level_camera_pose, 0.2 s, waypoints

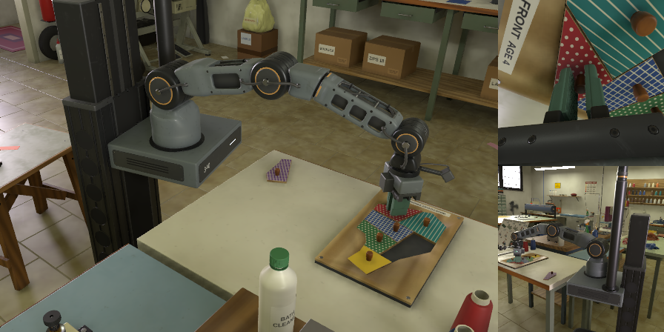R 360 646 931, 1 100 0, 14 0 -99, 13. Base. Camera 677, 0 50 87, 100 -1 0
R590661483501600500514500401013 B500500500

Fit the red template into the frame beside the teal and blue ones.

R590662483501600500514500401030
